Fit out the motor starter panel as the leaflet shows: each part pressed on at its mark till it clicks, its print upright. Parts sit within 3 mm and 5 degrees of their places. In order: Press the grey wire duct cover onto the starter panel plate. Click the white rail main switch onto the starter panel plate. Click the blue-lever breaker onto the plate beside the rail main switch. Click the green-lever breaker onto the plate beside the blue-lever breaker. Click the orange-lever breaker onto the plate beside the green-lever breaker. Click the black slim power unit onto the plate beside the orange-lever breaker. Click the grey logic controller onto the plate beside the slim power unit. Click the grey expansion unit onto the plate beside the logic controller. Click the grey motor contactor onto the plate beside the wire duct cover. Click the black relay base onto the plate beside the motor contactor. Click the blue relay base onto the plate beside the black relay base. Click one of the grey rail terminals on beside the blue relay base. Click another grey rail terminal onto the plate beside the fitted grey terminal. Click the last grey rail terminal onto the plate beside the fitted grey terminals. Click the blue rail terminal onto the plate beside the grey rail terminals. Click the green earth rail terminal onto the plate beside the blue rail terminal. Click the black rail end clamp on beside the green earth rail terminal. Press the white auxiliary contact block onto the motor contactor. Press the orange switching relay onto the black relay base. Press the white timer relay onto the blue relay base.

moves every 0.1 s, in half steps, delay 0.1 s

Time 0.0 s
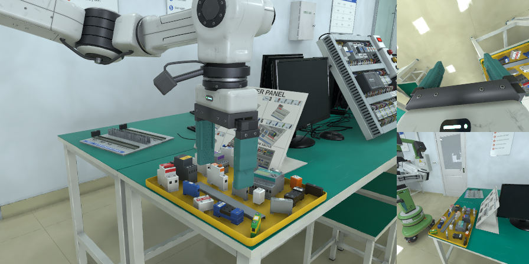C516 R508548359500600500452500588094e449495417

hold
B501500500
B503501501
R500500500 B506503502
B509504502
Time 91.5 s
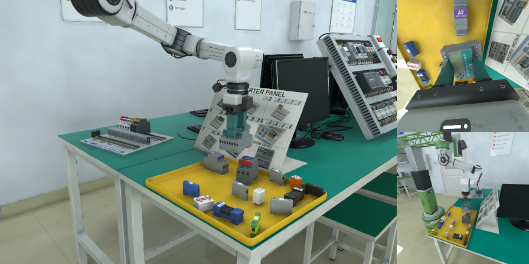C516 R523569494500600500561499580044e471494557

R423508600e385480556
R423508600e383476547
R423508600e379474538
R425506599e382470530
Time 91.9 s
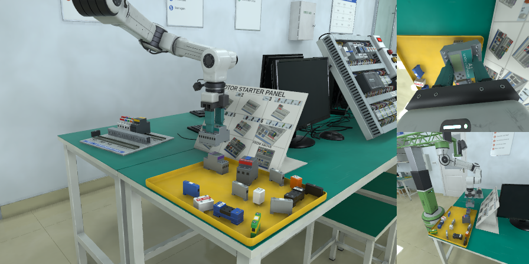C516 R508571513500600500561500580044e446490567

R426506600e381470521
R425506602e382470511
R423508600e385468504
R423508600e395468496
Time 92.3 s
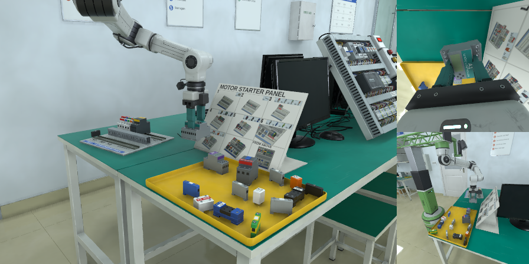C516 R492572534500600500561500580044e421484569

R425508599
R425506602e396500476
R423506600e401508470
R423508600e419500472
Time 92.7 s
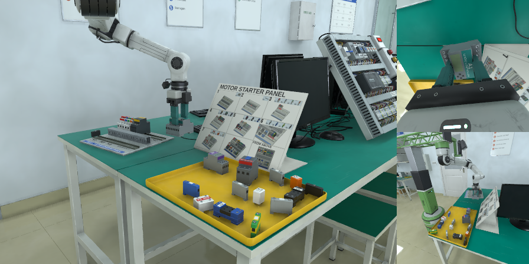C516 R476574555500600500561500580044e399482565

R426508600e427510468
R425508602e434518466
R425512599e450512472
R427514596e466504481
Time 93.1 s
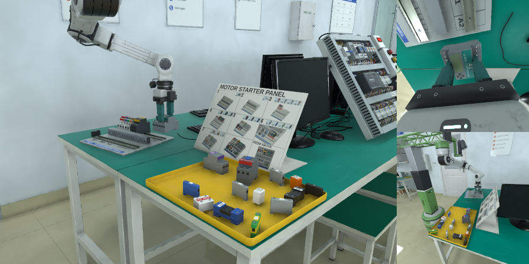C516 R458577579500600500561500580044e386484559

R436518582e479506487
R448520569e491512492
R457526555e497516495
R468530543
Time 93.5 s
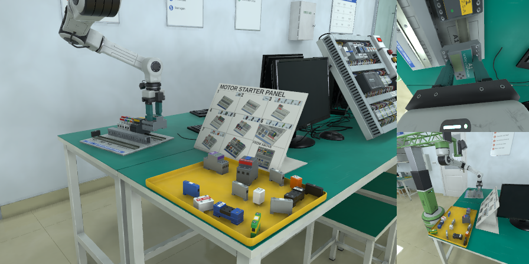C516 R447581593500600500561500580044e383486556

R481528525
R494522510
R497512503
R500502500
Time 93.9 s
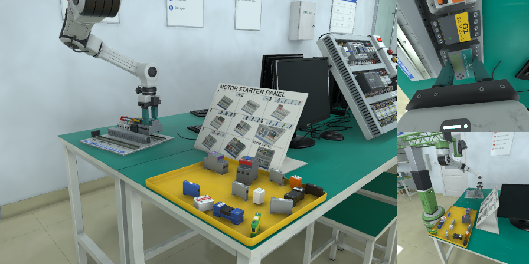C516 R444587598500600500561500580044e383490556

R500498500500498500500
hold
hold
hold
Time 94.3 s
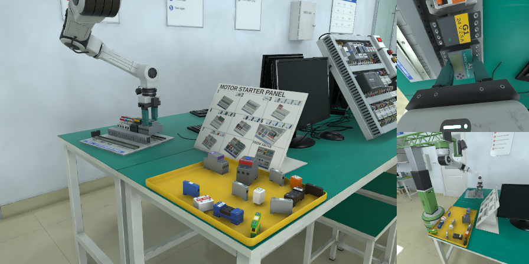C516 R444587598500600500560500580044e383490556

hold
R501504498500502500500
R501510498
R501514498
R500514500
R500514500
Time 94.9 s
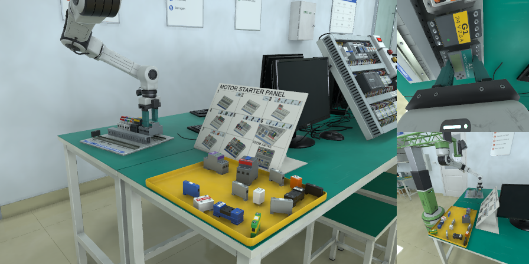C516 R444590598500600500561500580044e384492556

R500516500
R501520498
R501524498498500499500
R500526497
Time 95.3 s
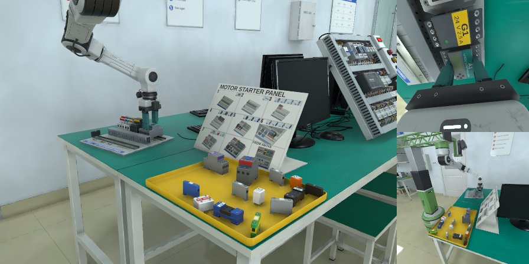C516 R444591598500600500561500580044e385493556

R501522498
R501514498
R501502498
R501496498
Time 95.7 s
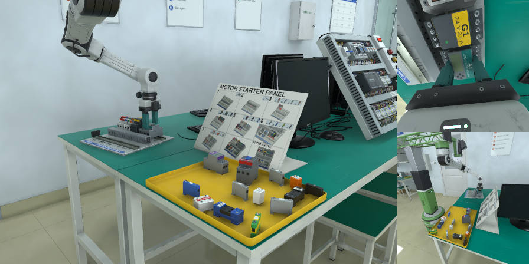C516 R444591598500600500561500580044e385493556

R501492498e500490503
R501490498
hold
hold
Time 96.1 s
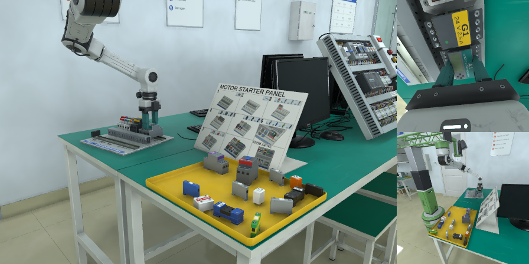C516 R444591598500600500561500580044e385492556

R501494498498500499510
R501496498498500499509
R501498498
hold
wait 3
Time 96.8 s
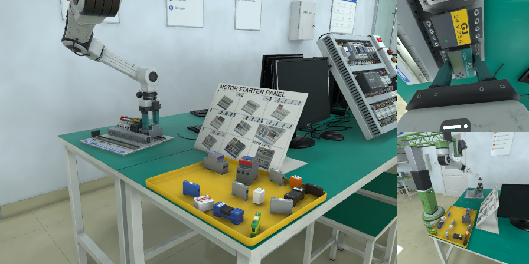C516 R444591598500600500561500580053e385492556

hold
hold
R500476500
R501452496500498500504
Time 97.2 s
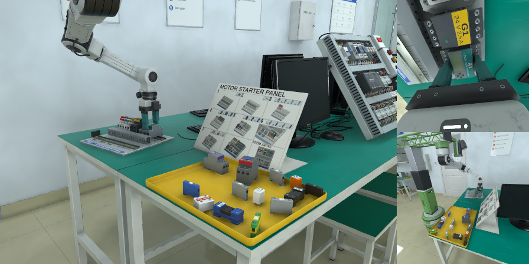C516 R444588598501600500560500580053e384492556

R509438484500494500500
R523444467500486500500
R544464440500474500500e502478507
R562488413500464500500e515494510
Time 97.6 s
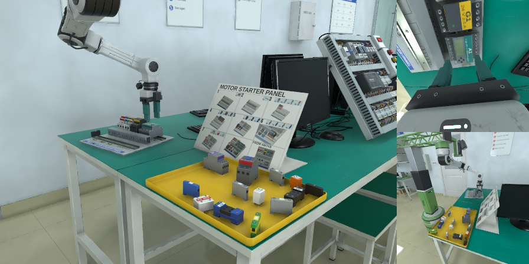C516 R449579591501600500552499586057e382485556

R572500398499460502500e528508514
R575502393499458502500e534520513
R575502393500456500500e539528513
R577502392500454500500e546536514
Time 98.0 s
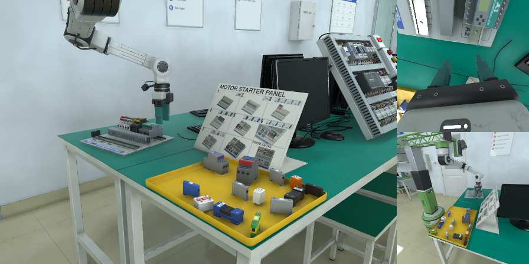C516 R464579569500600500524500597057e389489559

R576500394498454499500e558542513
R576500394498456499500
R575502393500456500500
R576502394499454502500
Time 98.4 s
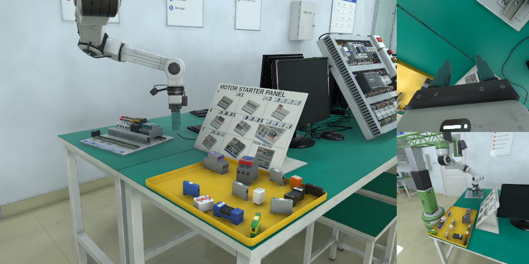C516 R483579544500600500487500599057e402499561

R576502394499454502500
R575502393500456500500
R575504393500456500500e599564477
R575504395500456500500e601562469
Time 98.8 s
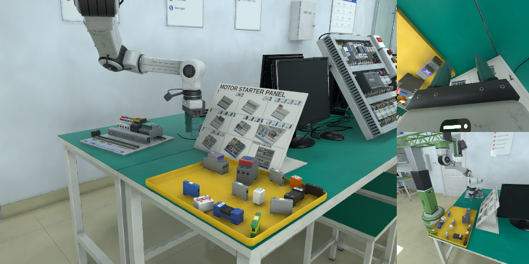C516 R497580525500600500460500591057e422513559

R568506403500460500500e595558463
R560510412500464500500e582552460
R550514427498470499500e567544460
R541516440500476497500
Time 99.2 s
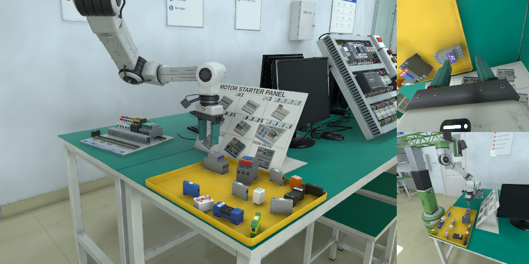C516 R511582505500600500435500576057e440524550

R526516464501484498500
R513516482500492500500
hold
hold
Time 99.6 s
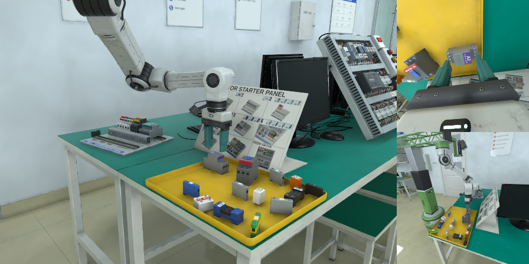C516 R514585501500600500431500572057e445528546

R500500500
hold
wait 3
R500510500
R500524500
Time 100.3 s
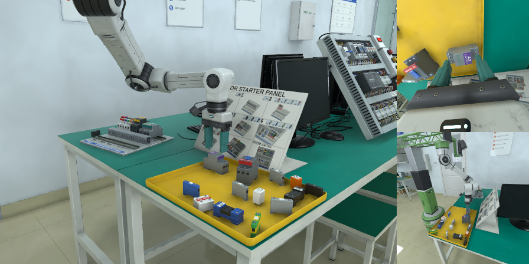C516 R514585501500600500431500573057e444528546

R500532500
R498532499
R500524500501500498500
R500516500
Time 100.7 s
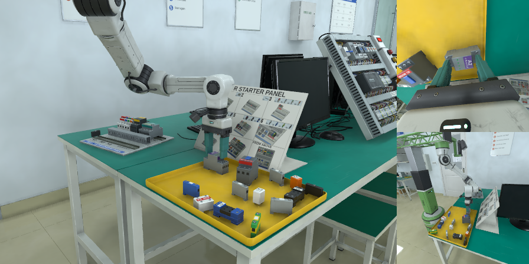C516 R514592501500600500431500573057e443530545

R500508500
hold
hold
R500498500500500500460
R500500500500500500460
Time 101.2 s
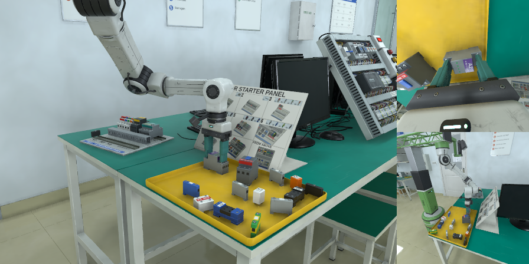C516 R514593501500600500431500573057e443530544

R500500500500500500460
hold
R500500500500500500460
R500500500500500500460
R500500500500500500490
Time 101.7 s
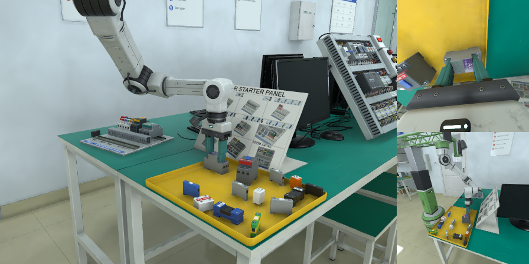C516 R514593501500600500431500573045e443530544

R500500500500500500490
R500500500500500500490
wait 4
R500476500
R500446500e508482515
R499412502e513470525
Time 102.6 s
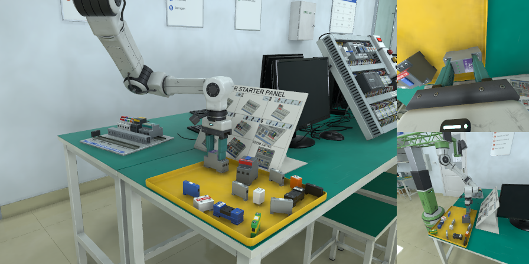C516 R514588501500600500431500573044e444529546

R495392509500504500500e513462530
R481390528500514500500e501440548
R465404552500524500500e479414567
R447438579500536500500e436416564
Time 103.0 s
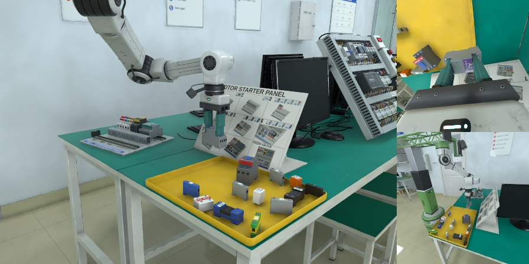C516 R510567507501600501438500579044e443516556

R435474600499546502500e400432548
R428502607499548502500e382444532
R428516610502548501500e382448520
R428522610502550501500e385462504
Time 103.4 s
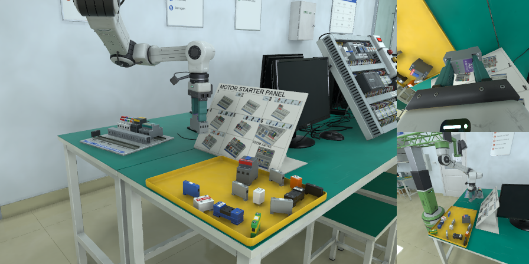C516 R496565528501600500468500595044e420503563

R427522609500550500500
R428522607500550500500
R430522608502550501500
R430522608502550501500
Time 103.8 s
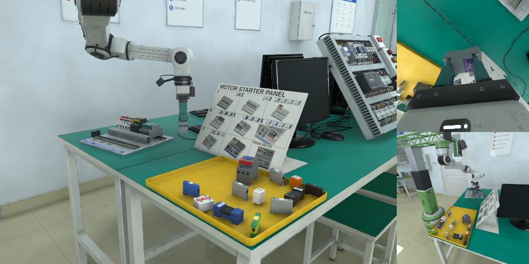C516 R480570551500600500504500600044e400496562

R430522608500550500500
R430524608500550500500
R431528604500548500500e464478490
R440528591502542501500
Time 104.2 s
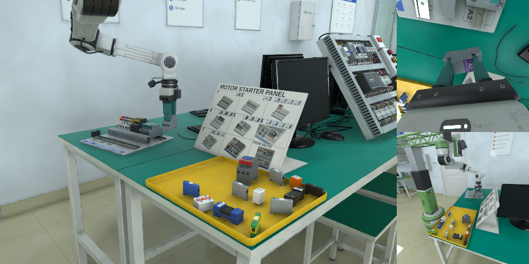C516 R464577576500600499542501591044e389490559

R450530576503536500500
R460534561501530498500
R467538548500522500500
R481534528502514501500
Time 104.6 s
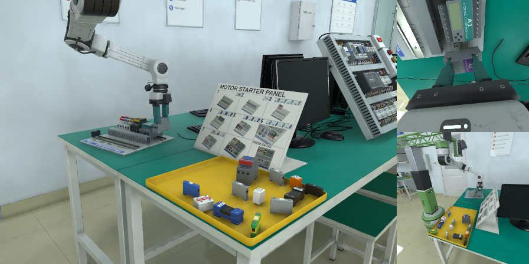C516 R456583588500600499558500581044e387492557

R494526510
R499512502
R500502500
hold
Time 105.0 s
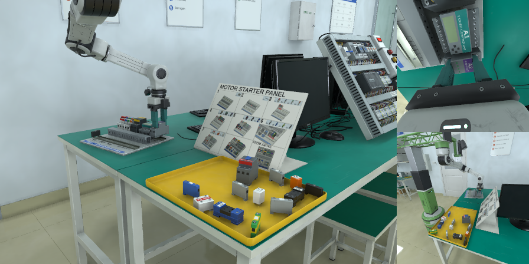C516 R455587589500600500560500580044e387493557

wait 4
R497506503498502499500
R496512505
R497514503
R499514502
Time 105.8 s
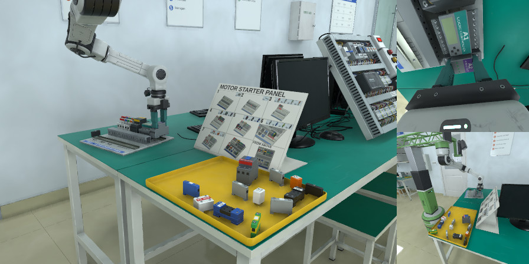C516 R455588590500600500561500579044e388495556

R500516500
R501518498
R501518498e507506501
R501520498
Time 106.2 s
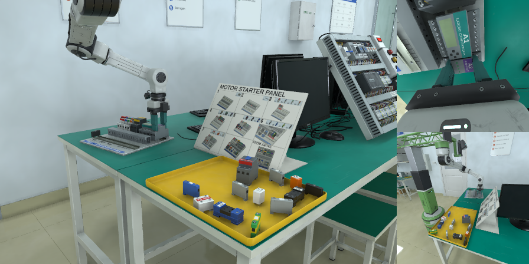C516 R455591590500600500561500579044e389496557

R501520498
hold
R501512498
R501504498
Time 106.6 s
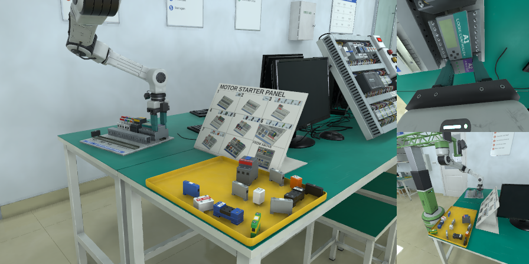C516 R454591590500600500561500579044e388496557

R501498498
R501492498
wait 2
R503496500500500500510
R503498500500500500509
hold
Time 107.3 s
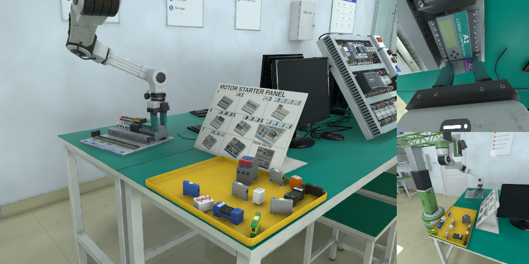C516 R454591590500600500561500579044e388496556

hold
R501498498
hold
hold
hold
